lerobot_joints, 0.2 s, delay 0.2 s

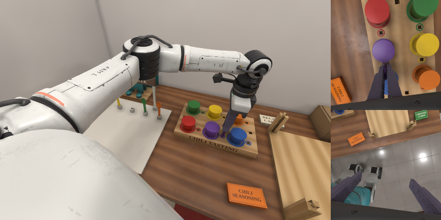R joints 156 55 -113 114 -44 106 -122, 300 -250 386, 0 0 -100, 0 -100 0, 128. L joints 91 21 -97 67 -87 86 -21, 566 131 97, -1 1 -100, 92 39 0, 8. Torso joints 371. Base. Head 43 42. Camera 131 56 526, 54 50 -67, 68 -74 0
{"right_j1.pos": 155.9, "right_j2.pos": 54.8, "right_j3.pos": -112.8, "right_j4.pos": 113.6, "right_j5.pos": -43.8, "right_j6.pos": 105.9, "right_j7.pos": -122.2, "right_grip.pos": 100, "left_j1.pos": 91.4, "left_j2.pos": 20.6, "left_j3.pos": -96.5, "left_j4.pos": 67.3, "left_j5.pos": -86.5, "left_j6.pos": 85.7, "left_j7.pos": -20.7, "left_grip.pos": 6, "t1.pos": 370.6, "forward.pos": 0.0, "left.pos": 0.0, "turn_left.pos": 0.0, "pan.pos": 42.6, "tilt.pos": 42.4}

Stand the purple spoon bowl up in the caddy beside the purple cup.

{"right_j1.pos": 155.8, "right_j2.pos": 54.8, "right_j3.pos": -112.8, "right_j4.pos": 113.5, "right_j5.pos": -43.8, "right_j6.pos": 105.9, "right_j7.pos": -122.2, "right_grip.pos": 100, "left_j1.pos": 90.9, "left_j2.pos": 20.4, "left_j3.pos": -96.7, "left_j4.pos": 67.0, "left_j5.pos": -86.8, "left_j6.pos": 85.1, "left_j7.pos": -20.7, "left_grip.pos": 18, "t1.pos": 370.6, "forward.pos": 0.0, "left.pos": 0.0, "turn_left.pos": 0.0, "pan.pos": 42.5, "tilt.pos": 42.4}
